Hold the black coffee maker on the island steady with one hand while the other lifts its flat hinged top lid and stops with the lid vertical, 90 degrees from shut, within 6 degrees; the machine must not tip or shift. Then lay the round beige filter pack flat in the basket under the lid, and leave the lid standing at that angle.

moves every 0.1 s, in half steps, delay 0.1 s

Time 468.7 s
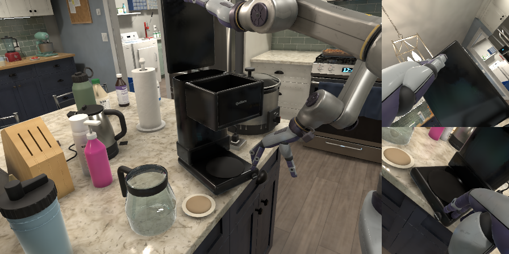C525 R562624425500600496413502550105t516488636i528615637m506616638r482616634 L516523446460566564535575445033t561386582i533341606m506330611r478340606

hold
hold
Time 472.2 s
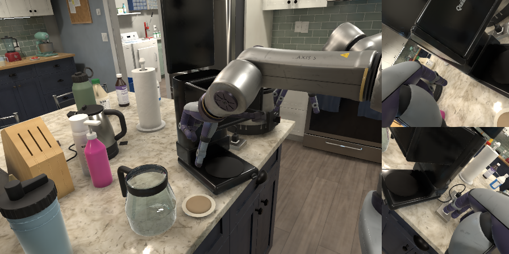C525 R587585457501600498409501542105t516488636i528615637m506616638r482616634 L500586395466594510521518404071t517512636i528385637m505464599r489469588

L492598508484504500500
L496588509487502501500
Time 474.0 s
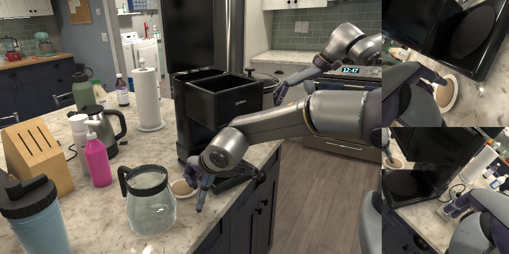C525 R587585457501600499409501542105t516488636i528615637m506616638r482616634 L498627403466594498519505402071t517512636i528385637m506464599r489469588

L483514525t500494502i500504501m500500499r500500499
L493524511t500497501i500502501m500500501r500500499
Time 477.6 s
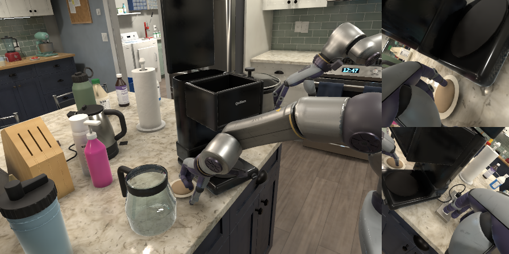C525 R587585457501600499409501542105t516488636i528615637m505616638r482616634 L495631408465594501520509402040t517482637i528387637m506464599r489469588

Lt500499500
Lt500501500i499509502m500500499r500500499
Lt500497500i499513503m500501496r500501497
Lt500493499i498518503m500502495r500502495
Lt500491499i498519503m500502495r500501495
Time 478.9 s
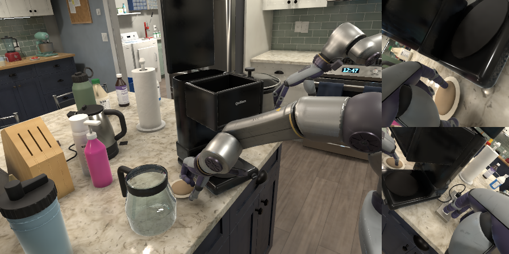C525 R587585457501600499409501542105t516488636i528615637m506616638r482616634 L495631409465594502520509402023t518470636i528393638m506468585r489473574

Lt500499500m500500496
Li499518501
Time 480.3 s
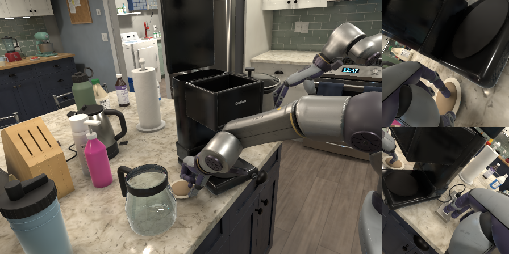C525 R587585457501600499409501542105t516488636i528615637m505616638r482616634 L495630409465594501520509402000t517459634i525416637m506468579r489473571

Lt500496500i499509499
Li499510499
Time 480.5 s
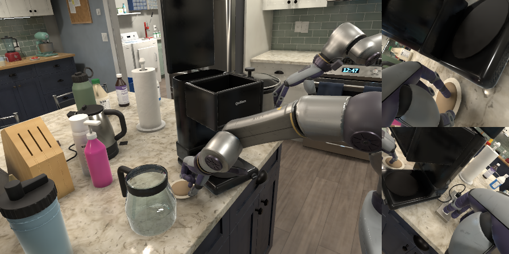C525 R587585457501600499409501542105t516488636i528615637m505616638r482616634 L495630409465594501520509402000t518457634i525416638m505468579r489473571

Li499509499m500501499
Lt499505502i500502501r500500499
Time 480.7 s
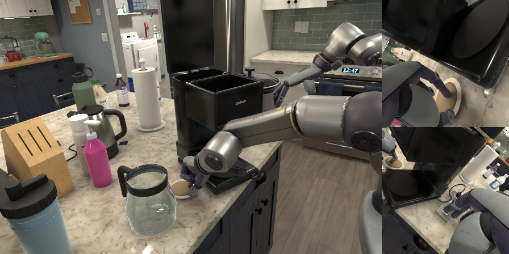C525 R587585457501600499409501542105t516488636i528615637m506616638r482616634 L495630409465594501520509402000t518455634i525417637m505467579r489473571

Li500502500m500500502r500499501
Lm500500505r500499504
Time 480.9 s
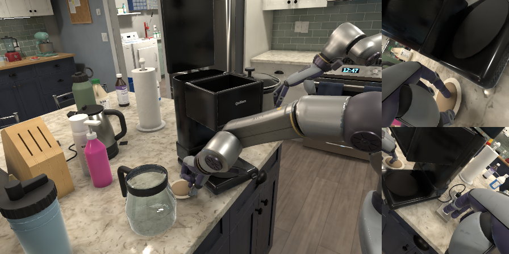C525 R587585457501600499409501542105t516488636i528615637m506616638r482616634 L495630409465594501520509402001t517459636i525416638m506468579r489472570

Li500503500m500500507r500499506
Lt500497499i499506500m500499507r500500506
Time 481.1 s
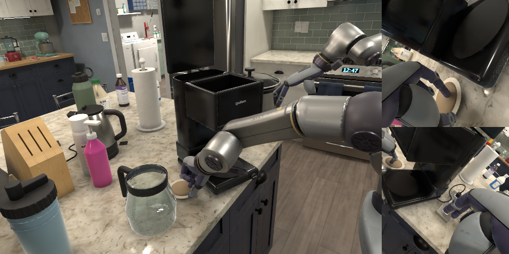C525 R587585457501600499409501542105t516488636i528615637m506616638r482616634 L495630409465594501520509402002t517460636i526416637m506468582r489472573

Lt500494498i499510499m500500502r500500501
Lt499500500i500504501m500500498r500500497
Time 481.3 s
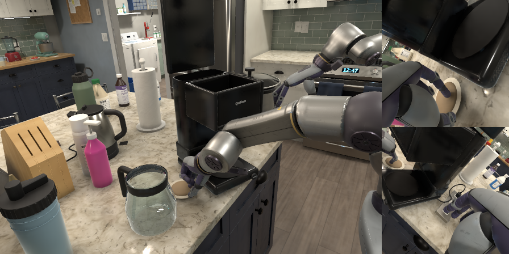C525 R587585457501600499409501542105t516488636i528615637m505616638r482616634 L495630409465594501520509402001t517459636i525416637m506467585r489472577

Li500503500m500501500r500500499
Lm500500502r500500501
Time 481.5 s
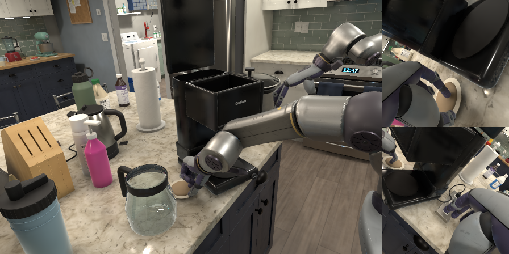C525 R587585457501600499409501542105t516488636i528615637m505616638r482616634 L495630409465594501520509402000t517458636i525416638m506467584r489472574

Lt500501500m500500503r500500503
Lm500499503
Lr500500502
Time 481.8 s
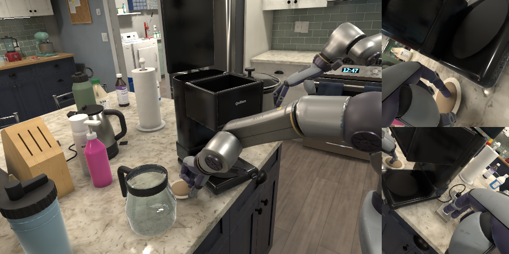C525 R587585457501600499409501542105t516488636i528615637m506616638r482616634 L495630409465594501520509402002t518460636i526416637m506467587r489472578

Lm500499503
hold
hold
hold
Lm500500501
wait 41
L502510494t499502501i500503501r500500501
L499498496t499517504i501493503m500499503r500499504
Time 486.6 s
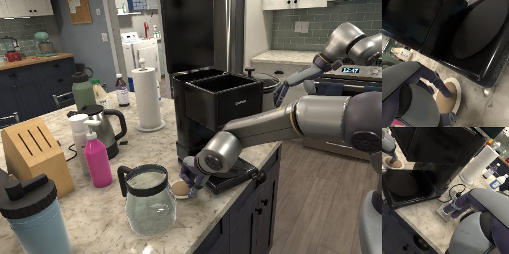C525 R587585457501600499409501542105t516488636i528615637m505616638r482616634 L495630409465594501520509402002t518460636i526416637m505467587r489472578

L491486510t499539503i502479502m500497505r500498508
L483480527496502499500t500545499i503473500m500497506r500498509
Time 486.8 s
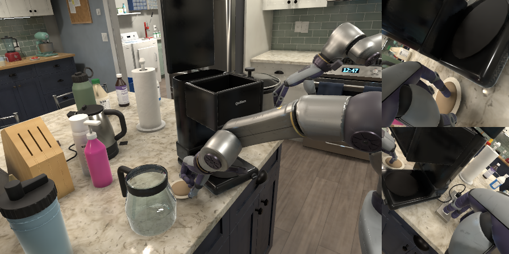C525 R587585457501600499409501542105t516488636i528615637m505616638r482616634 L495630408466594500520507402008t517465638i526414639m506467588r489471579

L475484539498504499500t500534496i502480498m500498508
L472496542500504500500i501490498
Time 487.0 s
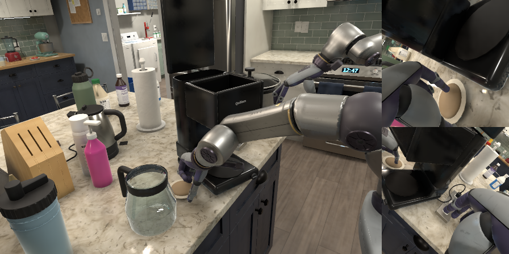C525 R587585457501600499409501542105t516488636i528615637m506616638r482616634 L493627412466594499519506402056t517501639i528392639m506464593r489470587

L476500535499504502500t500507498m500500504
L483500525
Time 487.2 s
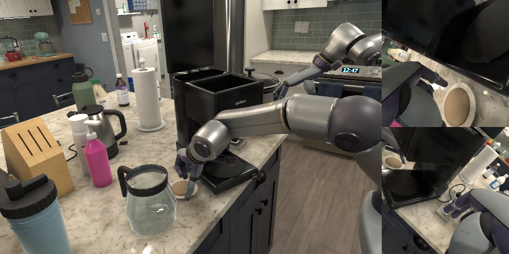C525 R587585457501600499409501542105t516488636i528615637m505616638r482616634 L491627416467594499518506402068t517510636i528388638m505464597r489470588

L493500513
hold
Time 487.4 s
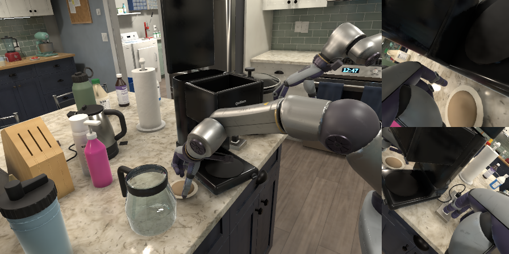C525 R587585457501600499409501542105t516488636i528615637m506616638r482616634 L489627419466594499517505402070t517512636i528386638m505464598r489470588

hold
hold
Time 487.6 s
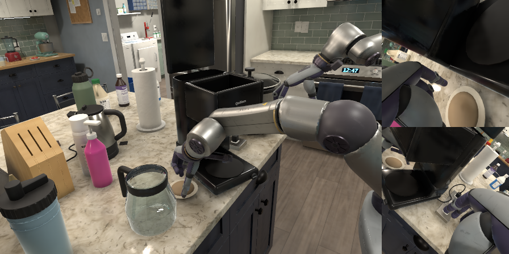C525 R587585457501600499409501542105t516488636i528615637m506616638r482616634 L489627419466594499517505402070t517512636i528386638m505464598r489470588

hold
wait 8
L498514501t500499500i500501500
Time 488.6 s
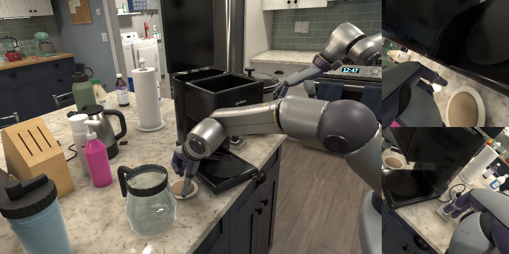C525 R587585457501600499409501542105t516488636i528615637m506616638r482616634 L489627419466594499517505402070t517512636i528386638m505464598r489470588

L498526501t500497501i500502501
L500530500t500494502i500503501
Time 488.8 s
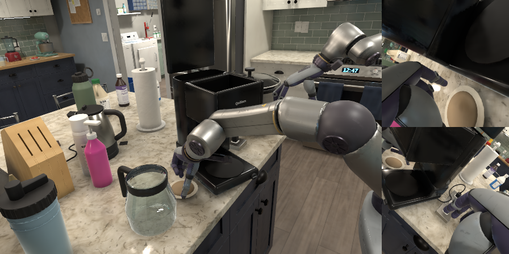C525 R587585457501600499409501542105t516488636i528615637m505616638r482616634 L488629419466594499517505402069t517511636i528387638m506464598r489470588

L500524500t500498500
L500516500i500501500
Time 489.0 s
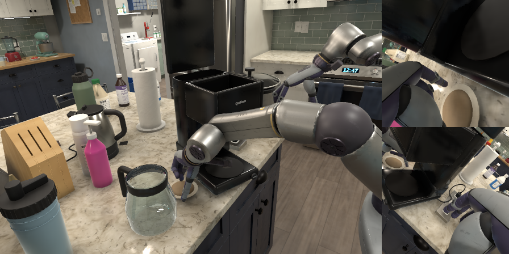C525 R587585457501600499409501542105t516488636i528615637m506616638r482616634 L488632419466594499517505402065t517508637i528389638m506464598r489470588

Lt499501500
hold
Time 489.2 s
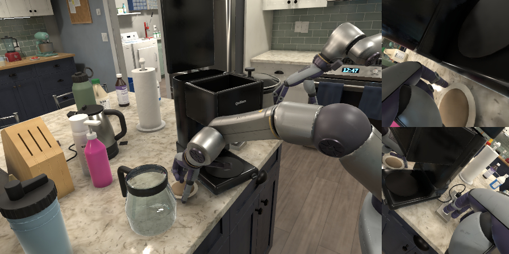C525 R587585457501600499409501542105t516488636i528615637m505616638r482616634 L488633419466594499517505402065t517508636i528390639m506464598r489470588

Lt500495501i500502500
L500500500t500494500i499505500
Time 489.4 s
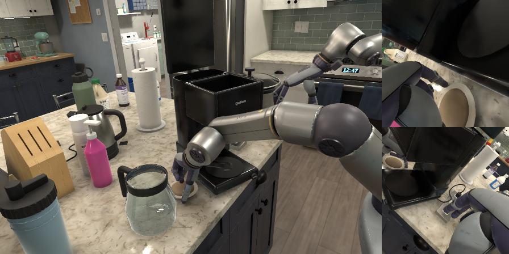C525 R587585457501600499409501542105t516488636i528615637m506616638r482616634 L488633419466594499517505402065t516509637i528389638m506464598r489470588

hold
Lt500497500i500504500
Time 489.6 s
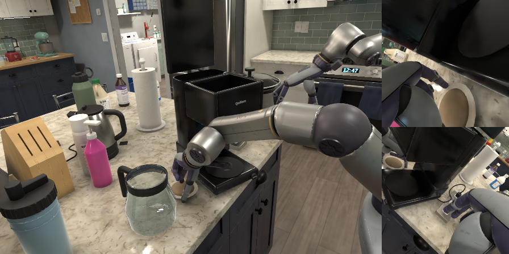C525 R587585457501600499409501542105t516488636i528615637m505616638r482616634 L488633419466594499517505402058t517503637i528393639m506464598r489470588

Lt500496500i500504500
Lt500495500i500504500
Li500504500
Lt500499500i500502500
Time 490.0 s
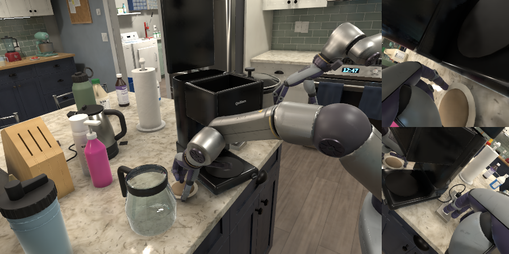C525 R587585457501600499409501542105t516488636i528615637m506616638r482616634 L488633419466594499517505402053t517500637i527397638m505464598r489470588

Lt500494501i499506501m500501497r500501497
Lt500489501i499511501m500502495r500502495
Lt500488501m500502495
Lt501488501i499512501m500502495r500501495
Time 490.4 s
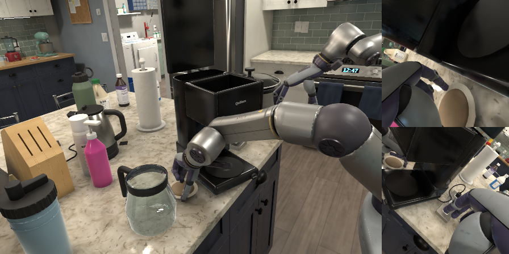C525 R587585457501600499409501542105t516488636i528615637m505616638r482616634 L488633419466594499517505402051t516499637i527398639m506465596r489471585

Lm500502495r500501495
Lm500502495r500501495
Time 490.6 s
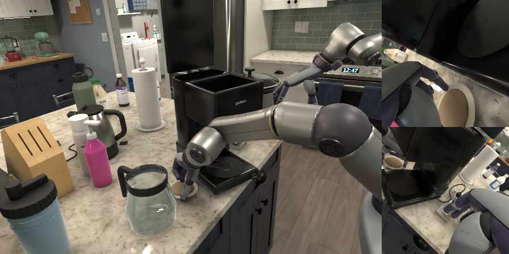C525 R587585457501600499409501542105t516488636i528615637m506616638r482616634 L488633419466594499517505402050t516499637i527399639m505466593r489471583

Lt502488500m500502495r500501495
L501498498m500501495r500501495
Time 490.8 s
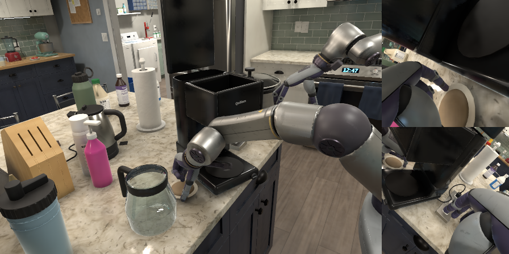C525 R587585457501600499409501542105t516488636i528615637m506616638r482616634 L488633419466594499517505402049t516499637i527399639m506467589r489472579

L504486493m500501495r500501495
L508472486m500501495r500500496
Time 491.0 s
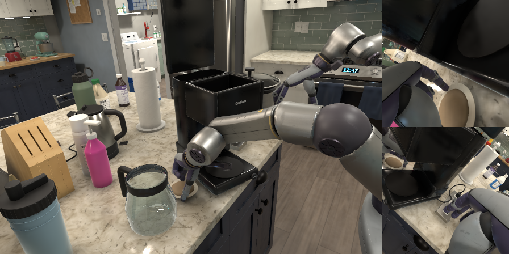C525 R587585457501600499409501542105t516488636i528615637m505616638r482616634 L488633419466594499517505402048t516498637i527399639m505468586r489473576

L518462470
L531460452t501488501m500500497r500499497
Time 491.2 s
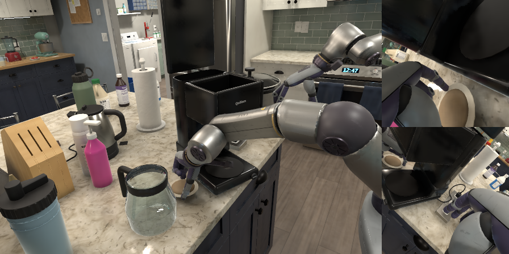C525 R587585457501600499409501542105t516488636i528615637m506616638r482616634 L489630418465594499517506402048t516498637i527399639m505469583r489473573

L539456438
L542450432m500499498
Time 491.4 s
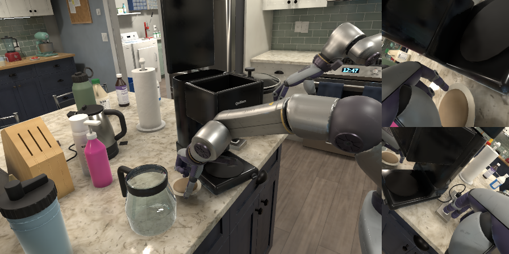C525 R587585457501600498409501542105t516488636i528615637m505616638r482616634 L492626413465594500517506402048t516498637i527399639m505469581r489473572

L539436438500502500500
L531422444499506502500
